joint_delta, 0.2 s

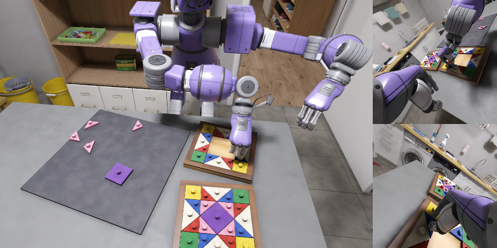R joints 116 -15 -92 73 47 -90 94, 517 210 42, 2 1 -100, 100 -9 2, 2, tips 15 33 125, 16 57 126, 7 44 69, -10 41 61. L joints 32 82 19 102 104 -79 -29, 446 404 151, 0 0 -100, -76 65 0, 25, tips 15 -27 124, 21 -67 125, 4 -67 125, -12 -67 122. Torso joints 366. Base. Camera 1040 86 638, -74 -8 -67, -11 99 1

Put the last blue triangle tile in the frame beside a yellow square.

R499497499494499503498498t501506499i501494498m500500500r500500500 L500500500500500500500499t500500500i500500499m500501500r500500500 B500500500
